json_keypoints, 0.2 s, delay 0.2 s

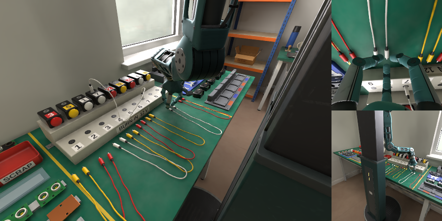R 314 -216 36, 19 -2 -98, 58 81 10, 18, tips 0 -18 153, 15 9 152, -15 9 152. Base. Camera -43 304 442, 48 -66 -58, -80 -60 2
{"arm": {"points": [291.0, -213.3, 153.9, 302.5, -231.3, 34.3, 324.8, -200.3, 37.9], "thumb": [0.0, -17.6, 152.8], "index": [15.3, 8.8, 152.3], "middle": [-15.0, 8.6, 152.0]}, "base": [0.0, 0.0, 0.000]}

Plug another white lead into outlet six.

{"arm": {"points": [272.6, -210.3, 135.2, 294.3, -229.5, 17.1, 316.5, -198.1, 22.5], "index": [14.9, 8.8, 152.1], "middle": [-15.4, 8.4, 152.2]}, "base": [0.2, 0.0, 0.000]}
